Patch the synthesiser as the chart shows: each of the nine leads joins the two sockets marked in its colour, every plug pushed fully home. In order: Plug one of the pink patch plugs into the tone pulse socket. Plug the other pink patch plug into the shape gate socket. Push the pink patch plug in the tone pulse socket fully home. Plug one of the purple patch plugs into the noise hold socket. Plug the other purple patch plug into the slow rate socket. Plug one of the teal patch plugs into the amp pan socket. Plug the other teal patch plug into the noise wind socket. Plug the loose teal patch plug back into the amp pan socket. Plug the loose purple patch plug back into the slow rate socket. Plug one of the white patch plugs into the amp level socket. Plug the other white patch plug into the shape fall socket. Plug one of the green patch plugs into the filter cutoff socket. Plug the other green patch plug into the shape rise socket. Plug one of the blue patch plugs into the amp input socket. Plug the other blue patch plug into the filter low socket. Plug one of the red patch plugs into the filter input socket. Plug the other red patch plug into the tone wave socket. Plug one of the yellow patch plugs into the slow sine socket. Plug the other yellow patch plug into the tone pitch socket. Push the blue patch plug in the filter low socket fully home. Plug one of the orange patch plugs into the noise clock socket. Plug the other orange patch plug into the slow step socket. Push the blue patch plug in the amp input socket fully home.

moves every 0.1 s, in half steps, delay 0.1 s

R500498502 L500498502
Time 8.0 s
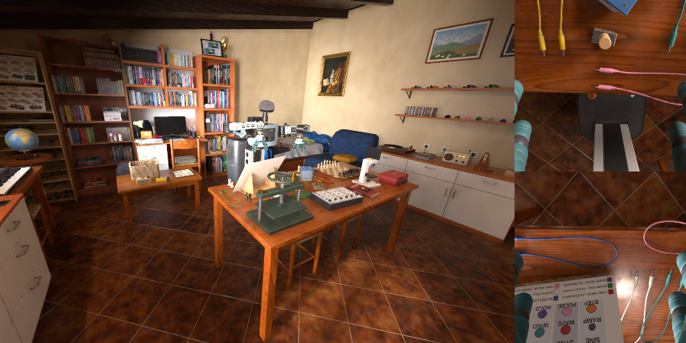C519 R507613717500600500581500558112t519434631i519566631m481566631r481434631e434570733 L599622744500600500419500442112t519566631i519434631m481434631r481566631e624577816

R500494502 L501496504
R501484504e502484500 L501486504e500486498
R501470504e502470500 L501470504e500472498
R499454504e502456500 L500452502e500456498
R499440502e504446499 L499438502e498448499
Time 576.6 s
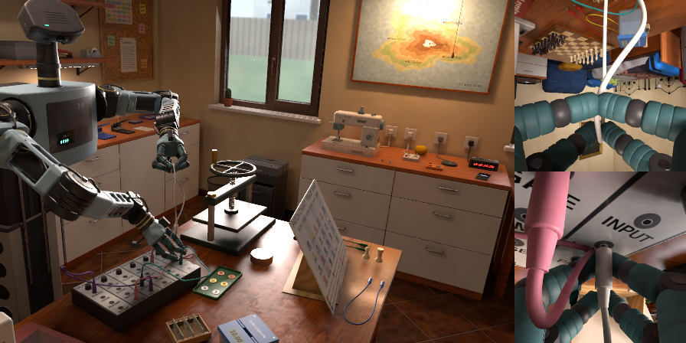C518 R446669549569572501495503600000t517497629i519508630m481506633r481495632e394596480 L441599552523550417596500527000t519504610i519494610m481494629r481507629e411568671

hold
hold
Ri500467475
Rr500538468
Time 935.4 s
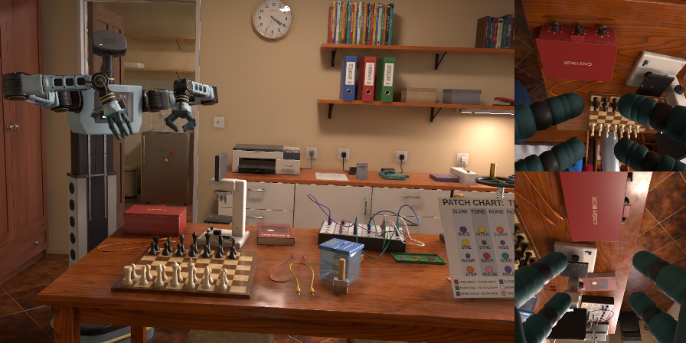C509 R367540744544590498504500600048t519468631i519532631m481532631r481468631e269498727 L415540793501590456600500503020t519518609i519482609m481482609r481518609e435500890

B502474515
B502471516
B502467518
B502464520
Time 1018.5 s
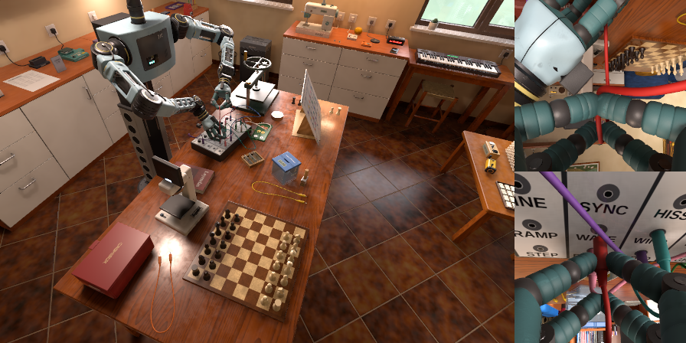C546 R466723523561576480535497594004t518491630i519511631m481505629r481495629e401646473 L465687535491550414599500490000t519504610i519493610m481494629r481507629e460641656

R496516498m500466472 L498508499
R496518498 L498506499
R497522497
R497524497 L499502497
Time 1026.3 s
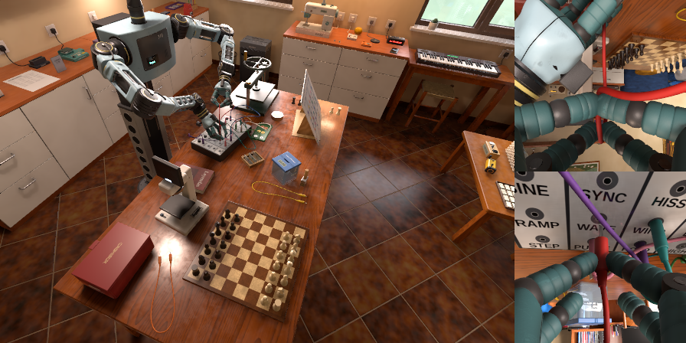C546 R466720523561577480536497593004t518491630i519511631m481522631r481478631e401645473 L465684535491550414599500490000t519504610i519493610m481494629r481507629e460640657

L496498500
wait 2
R496502500497496497500 L498500499
R493504501494494493500t500515493i500474485 L498502499
R493506501494494493500 L496504498
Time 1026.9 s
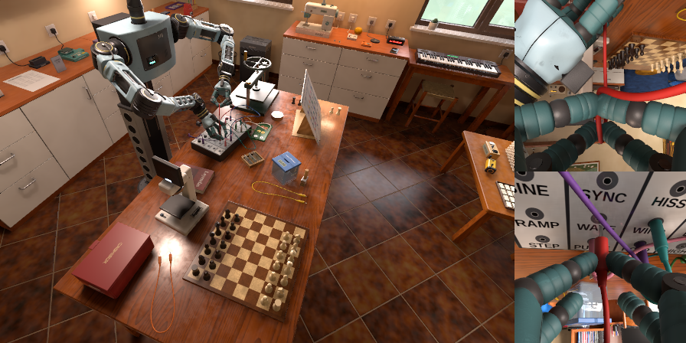C546 R466721523561576480535497594004t518491630i519511631m481522631r481478631e401645473 L465684535491550414599500490000t519504610i519493610m481494629r481507629e460640657

R496506500 L496506498
R496508498 L496508498
R496510498 L498512499
R498512499 L497512501
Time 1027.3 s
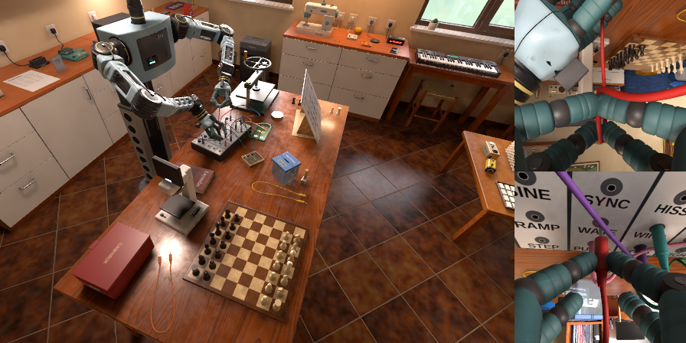C546 R466722523564574479533498594004t518491630i519511631m481522631r481478631e401646473 L465685535491550414599500490000t519504610i519493610m481494629r481507629e460641657

R497512501 L497512501
L496508500e504496495
Le504496495
R498504499
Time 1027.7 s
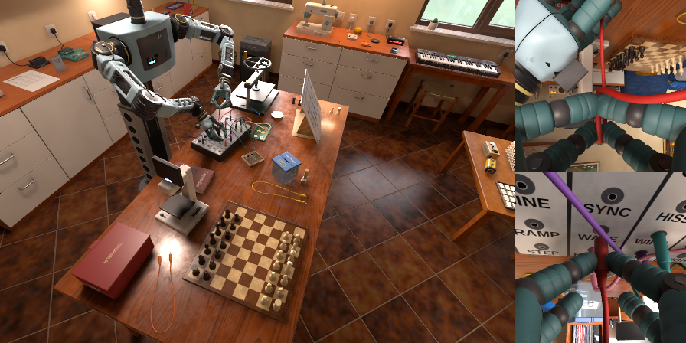C546 R466723523564574479533498594004t518491630i519511631m481522631r481478631e401647473 L465687535491549414599500490000t519504610i519493610m481494629r481507629e460641656

hold
hold
L498500499
R498502499
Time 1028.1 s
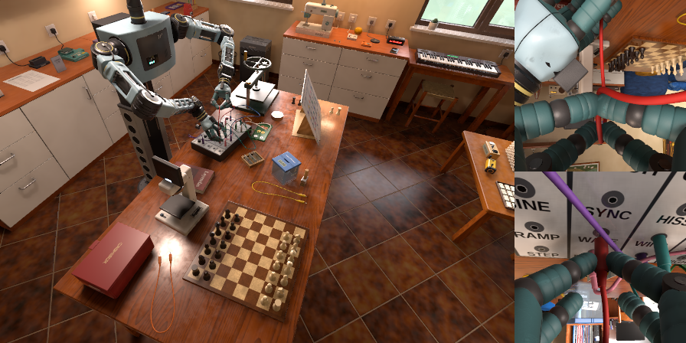C546 R466724523564574479533498594004t518491630i519511631m481522631r481478631e401647473 L465687535491550414599500490000t519504610i519493610m481494629r481507629e460641656

R498506499 L498504499
R498508499 L498506499
R498512499 L498508499
R499516497 L498506499
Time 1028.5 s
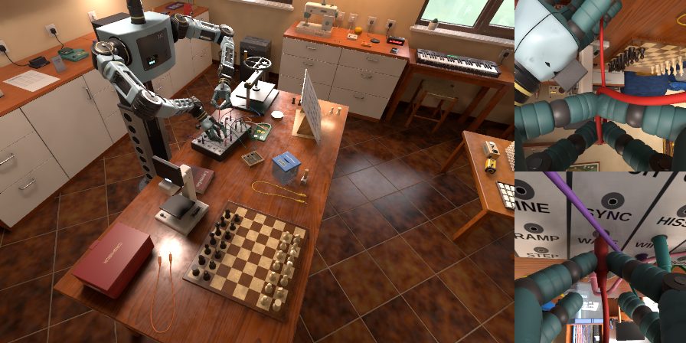C546 R466724523564574479533498594004t518491630i519511631m481522631r481478631e401647474 L465688535491550414599500490000t519504610i519493610m481494629r481507629e460641656

R499520497 L498504499
R497522497
hold
R499512497
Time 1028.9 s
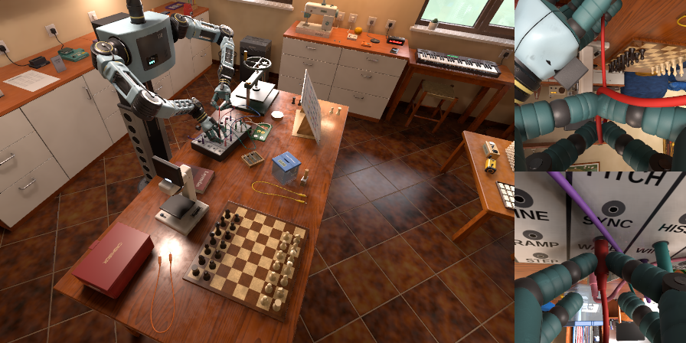C546 R465726523564574479533498594004t518491630i519511631m481522631r481478631e401648474 L465689535491550414599500490000t519504610i519493610m481494629r481507629e460641656

L498500499
hold
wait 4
L501500498
hold
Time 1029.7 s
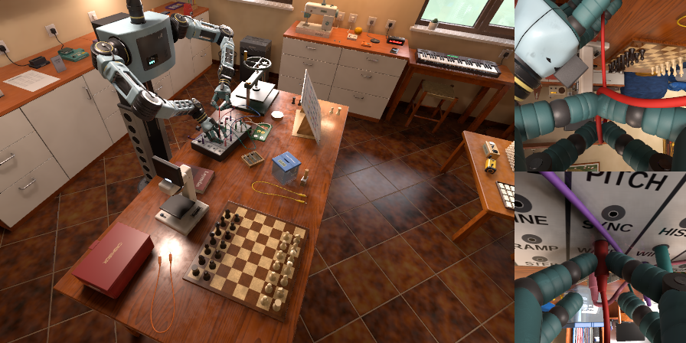C546 R465726523564574480533498594004t518491630i519511631m481522631r481478631e401648474 L465689535491550414599500490000t519504610i519493610m481494629r481507629e460641656

hold
hold
R499506497
R499502497
R499498497
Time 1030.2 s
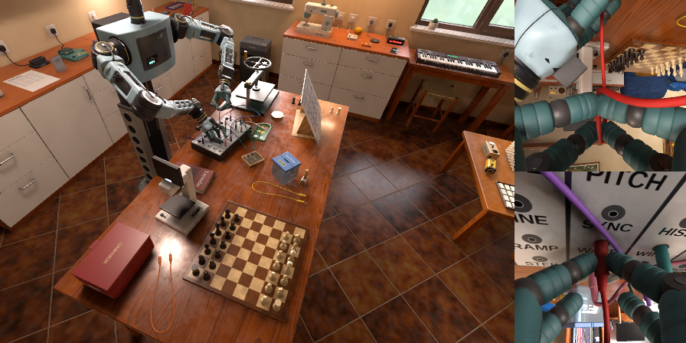C546 R465726523564574480533498594004t518491630i519511631m481522631r481478631e401648474 L465689535491550414599500490000t519504610i519493610m481494629r481507629e460641656

R499496497
R499496497498500499500
L496498498
hold
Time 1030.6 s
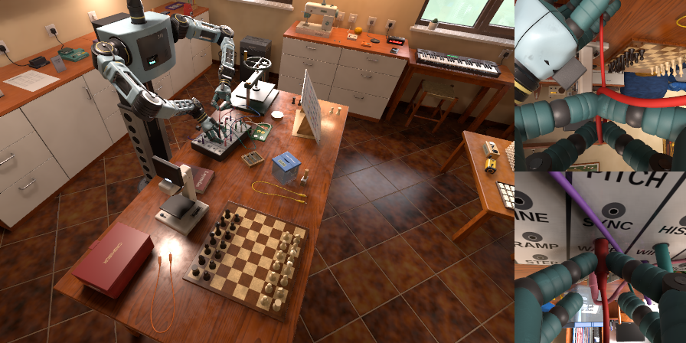C546 R466726523564574479533498595004t518491630i519511631m481522631r481478631e401648474 L465689535491550414599500490000t519504610i519493610m481494629r481507629e460641656

hold
Rt500499499i500493496m500498500r500502500 L516502487
R499500497t500472500i500525500m500510500r500490500 L537506474
R499502497t500469499i500528499m500510500r500490500 L551508465
R499504497t500476499i500528499 L555508462
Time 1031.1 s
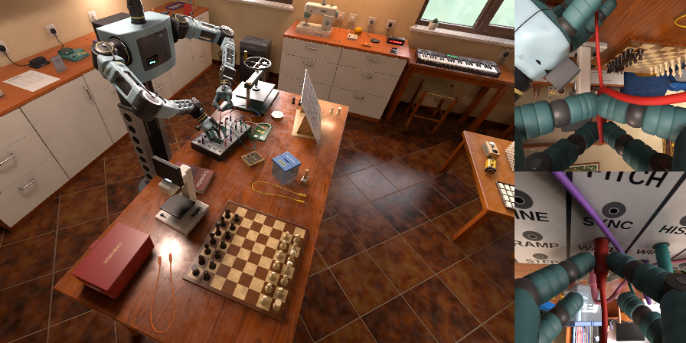C546 R466726523564574479533499594014t518484631i519514630m481523631r481477631e401648474 L468689534491550414599500490000t519504610i519493610m481494629r481507629e461642654

Rt500496500i500509500 L556508463
Rt500505501i500498501 L556508464
R497494501 L552508467
R495484502 L544506471
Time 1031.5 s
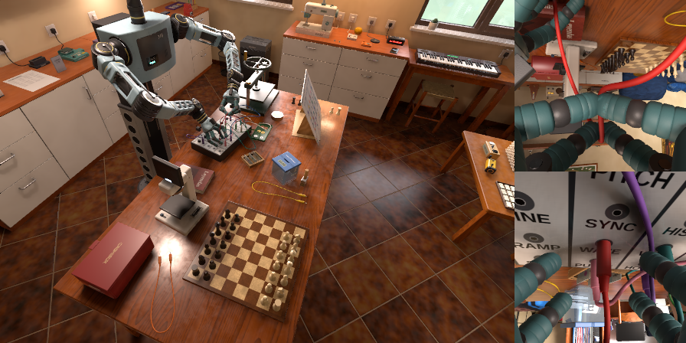C546 R466726522564574479533499594055t518465631i519536631m481532631r481468631e401649474 L477691527491550414599500489000t519504610i519493610m481494629r481507629e463646647

R490462503i500498500e504478491 L530502480
R486442503 L515502489
R483422506
R477412508 L500500500
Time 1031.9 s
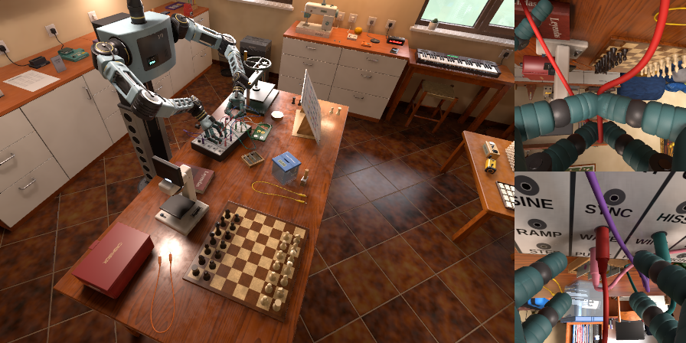C546 R465721523564574479533499595049t518468631i519533631m481532631r481468631e401646473 L484692523491550414599500489000t519504610i519493610m481494629r481507629e464648641

R460410514 L500500500503498499500
R441412517e495464481 L504502502509500499500
R432412513e493462480 L513510501523500496500
R439410505 L523520503539500494500
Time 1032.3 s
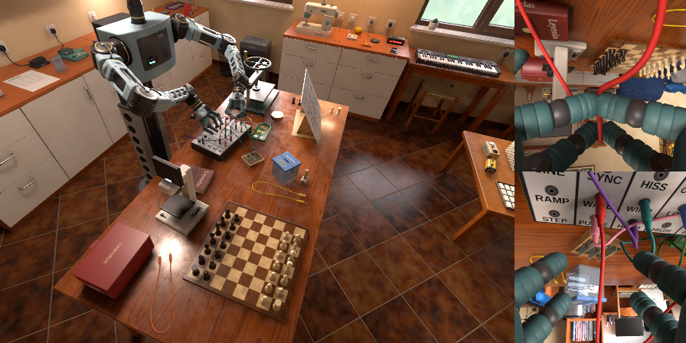C546 R459707525564574479532498595048t518468631i519532631m481532631r481468631e400640469 L484692523491551414599500490000t519504610i519493610m481494629r481507629e464647641

R470404483 L533530503554500494500
R503400462 L542536504563500493500
R527396444499500502500 L545542506570498492500
R536396437498494504500 L543546505571498490500
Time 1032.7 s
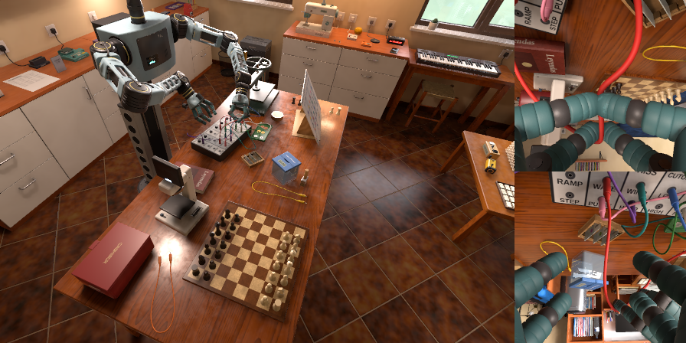C546 R453691523564574479532498595048t518468631i519532631m481532631r481468631e397632464 L489697524492571430599501489000t519504610i519493610m481494629r481507629e469641633

R530398432498480510500 L541548506571498490500
R515400431498464516500 L536550506570500492500
R492402434500450522500 L528544505561500493500
R471404443501442524500 L520532504548500494500
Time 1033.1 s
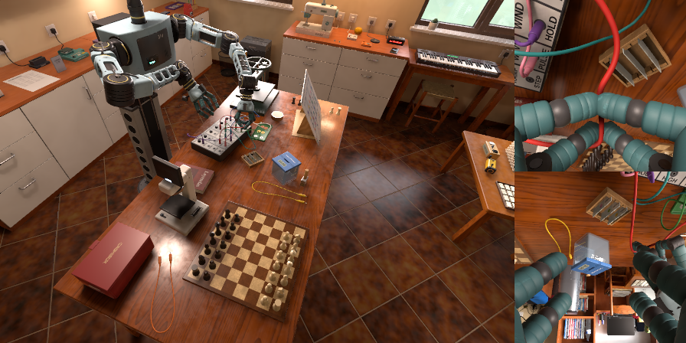C546 R458674512561577485523501597048t518468631i519532631m481532631r481468631e387621455 L497707526496593464599501490000t519504610i519493610m481494629r481507629e470636614

R456406450500438526500 L510518502528500494500
R448408457500438526500 L503508503514500497500
R459420464499444523500e435474489
R475438472501456520500e463478496
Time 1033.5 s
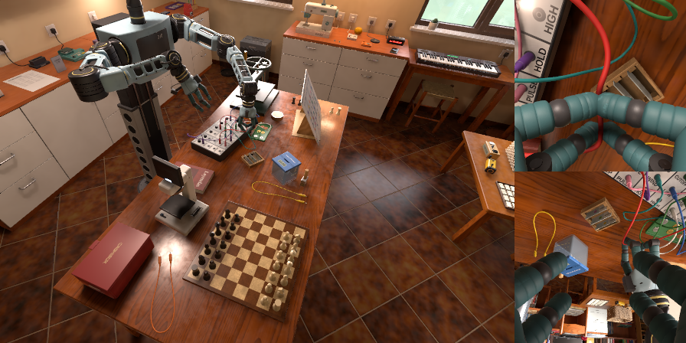C546 R452659503551586504489502599048t518468631i519532631m481532631r481468631e368613449 L500711526498599485599500490000t519504610i519493610m481494629r481507629e467635601

R488462482499472513500
L499500502
hold
hold
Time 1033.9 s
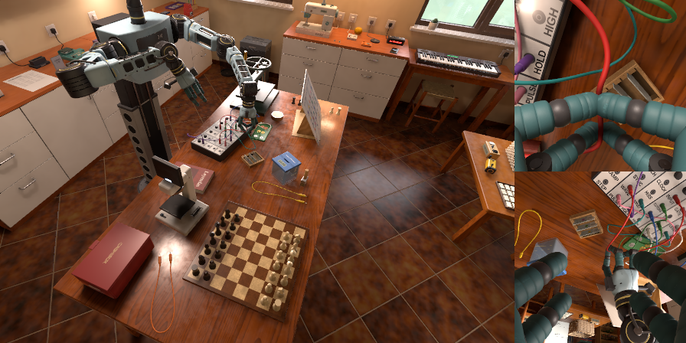C546 R448651499542590513469500595048t518468631i519532631m481532631r481468631e363610448 L500711526498599485599500490000t519504610i519493610m481494629r481507629e467635600

hold
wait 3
R500500504 L498498506
R500500506
hold
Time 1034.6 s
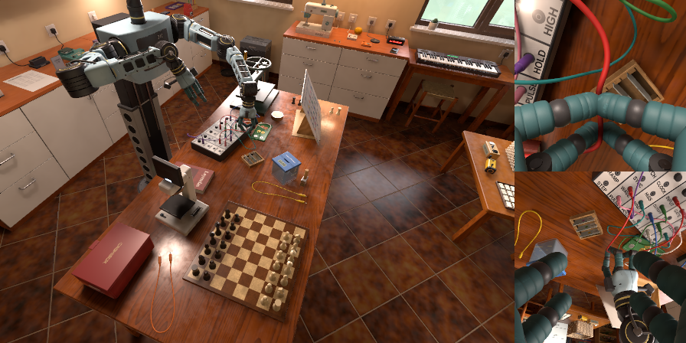C546 R448651499542590513469500595048t518468631i519532631m481532631r481468631e363610448 L500711526498599485599500490000t519504610i519493610m481494629r481507629e467635601

hold
L498498504
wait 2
Lt500495499i500509495m500499500r500500501
Lt500512515i500491515m500479506r500521506
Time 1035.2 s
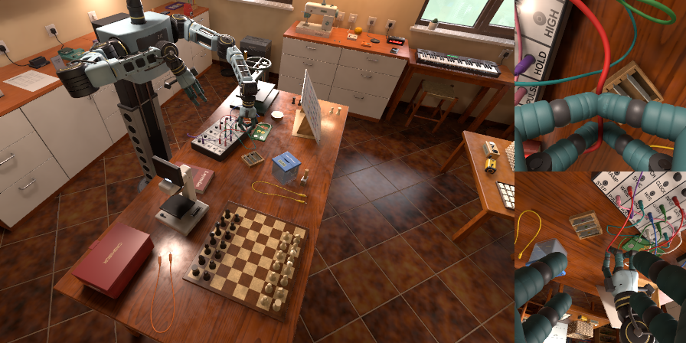C546 R449651499542590513469500595048t518468631i519532631m481532631r481468631e363610448 L500711527498599485599500490000t519504610i519493610m481494629r481507629e467635601

Lt500538524i500456524m500461506r500538506
Lt500555519i500445518m500447501r500552501
Lt500548506m500462498r500538498
Lm500473495r500527495
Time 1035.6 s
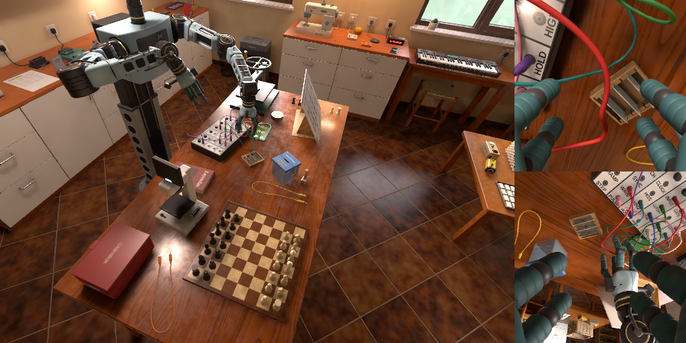C546 R449651499542590513469500595048t518468631i519532631m481532631r481468631e363610448 L500711527498599485599500490079t519548635i519453634m481453635r481547636e467635601

Lt500511497i500487498
hold
Li500496499
hold
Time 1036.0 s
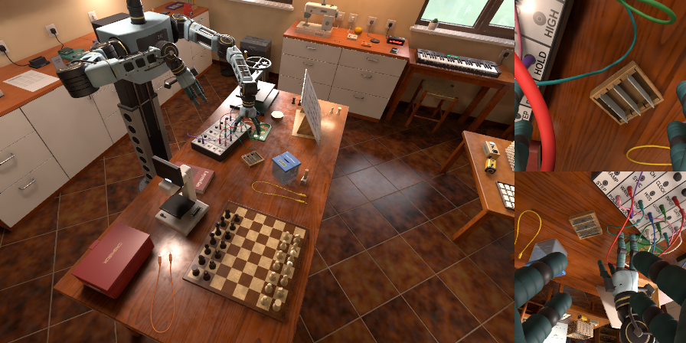C546 R449651499542590513469500595048t518468631i519532631m481532631r481468631e363610448 L500711527498599485599500490112t519565631i519434631m481435631r481565632e467635601

hold
hold
hold
hold
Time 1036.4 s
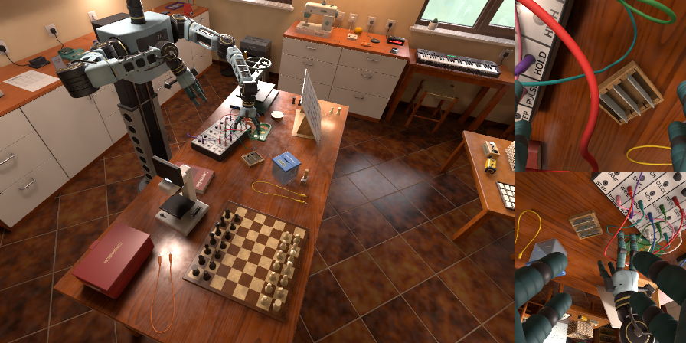C546 R449651499542590513469500595048t518468631i519532631m481532631r481468631e363610448 L500711527498599485599500490112t519566631i519434631m481434631r481566631e467635601

hold
hold
hold
hold
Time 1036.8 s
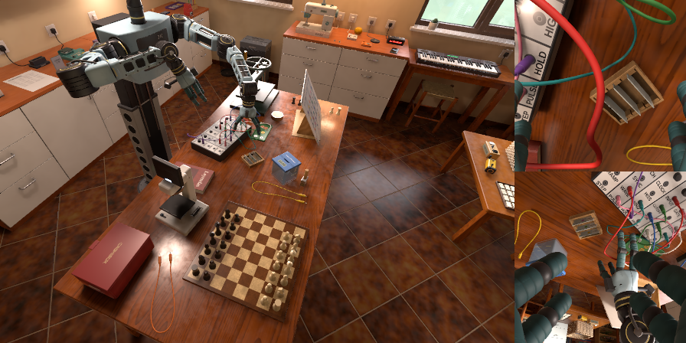C546 R449651499542590513469500595048t518468631i519532631m481532631r481468631e363610448 L500711527498599485599500490112t519566631i519434631m481434631r481566631e467635601

hold
hold
hold
hold
L497484503
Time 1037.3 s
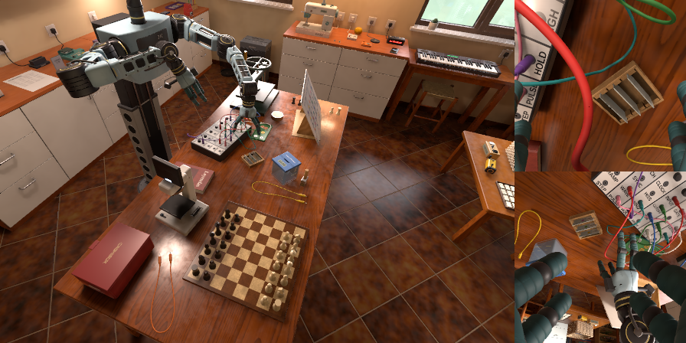C546 R449651499542590513469500595048t518468631i519532631m481532631r481468631e363610448 L500711527498599485599500490112t519566631i519434631m481434631r481566631e467635601

L495468502
L495454502
L493452501
L495454502
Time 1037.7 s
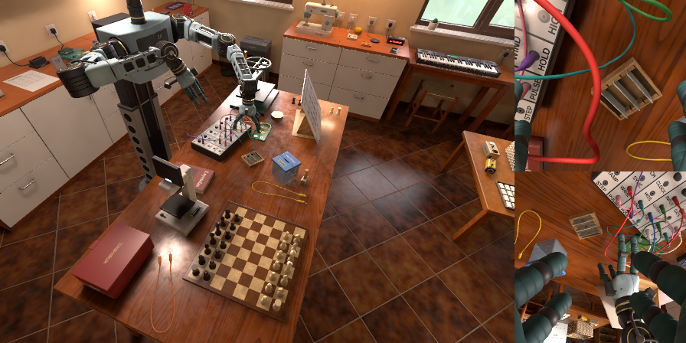C546 R449651499542590513469500595048t518468631i519532631m481532631r481468631e363610448 L500707527498599485599500490112t519566631i519434631m481434631r481566631e468633602

L495460502
L495472502
hold
hold
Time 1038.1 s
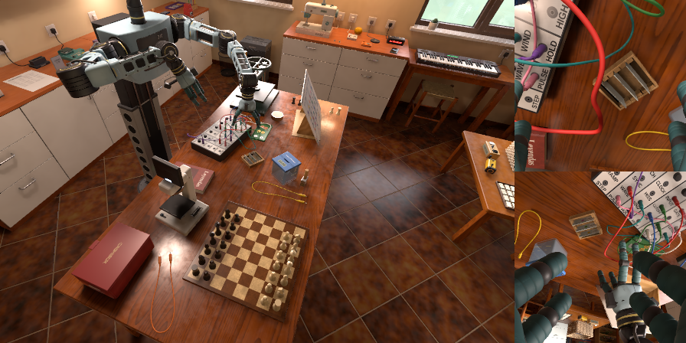C546 R449651499542590513469500595048t518468631i519532631m481532631r481468631e363610448 L499701527499599485599500490112t519566631i519434631m481434631r481566631e469630604

hold
hold
L499470502t500488500i500512500m500512500r500488500
L499438502
L499404502t500489500i500511500m500511500
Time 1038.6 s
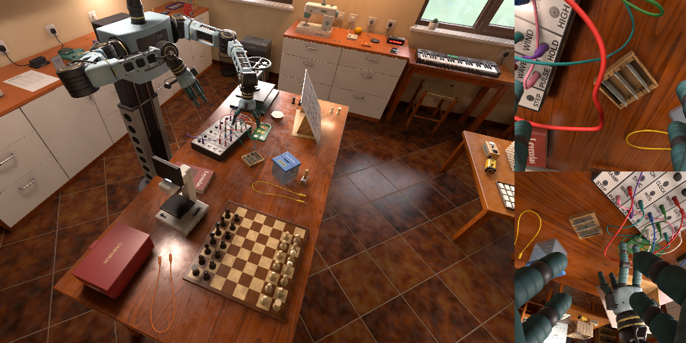C546 R449651499542590513469500595048t518468631i519532631m481532631r481468631e363610448 L499699527498599485599500490110t519563632i519436631m481436632r481564632e469629604

L498386504t500490499i500511499m500510499r500491499
L496372505500498500500t500489497i500511499m500511499r500490499
L491364511498496499500t500489492i500511494m500511495r500490497e502436520
L476376538492486499500t500484484i500513487m500512488r500489489e508438559
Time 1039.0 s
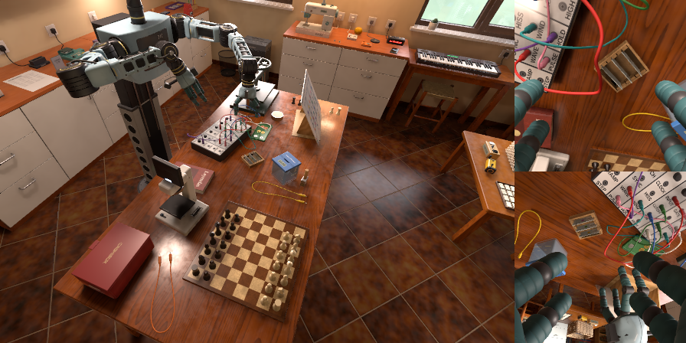C546 R449651500542590513469500595048t518468631i519532631m481532631r481468631e363610448 L499682527499599485600500490079t519547631i519451631m481451631r481550631e470621606

L457396569484474498500t500485484i500517483m500517483r500484484
R498498504500500500500 L438418598477464499500t500488487i500514485m500514485r500485484
L426432617472456499500t500491492i500510489m500511488r500488487
L421440625470452499500t500492496i500508493m500508492r500491491
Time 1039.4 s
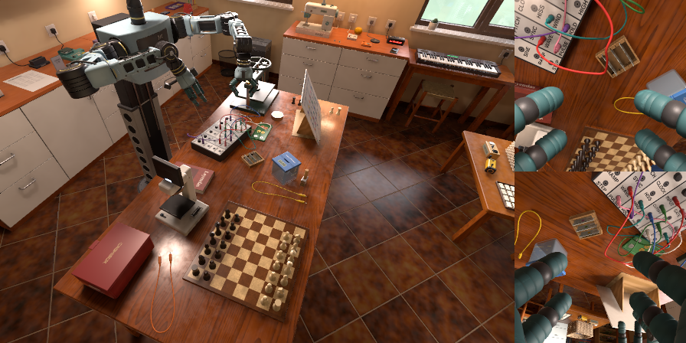C546 R449651499542590514469500595048t518468631i519532631m481532631r481468631e363610448 L494663535504597477600497503043t519528613i519470616m481469616r481532618e472612622

L420446623470452499500i500508496m500508496r500492495
R497500501 L429454605474460500500t500495499i500508498m500508498r500491497
L443464581480470501500t500495498i500505497m500505497r500495497
L464480550488482502500t500498500i500503500m500503500r500496500
